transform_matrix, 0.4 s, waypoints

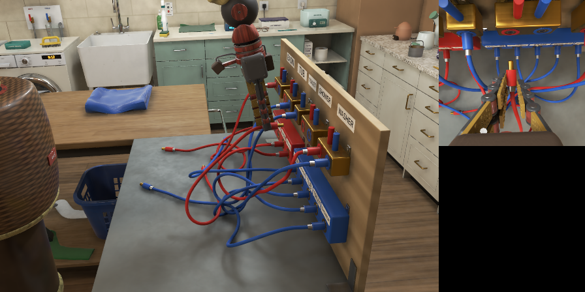R 766 -69 275, 22 0 -98, 0 -100 0, 16. Base. Camera 593 -995 664, 5 90 -44, 100 -8 -4
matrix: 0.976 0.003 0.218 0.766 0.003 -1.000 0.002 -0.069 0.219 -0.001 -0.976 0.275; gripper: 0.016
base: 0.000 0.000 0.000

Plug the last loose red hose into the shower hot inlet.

matrix: 0.974 0.005 0.225 0.786 0.005 -1.000 0.002 -0.069 0.225 0.000 -0.974 0.270; gripper: 0.000
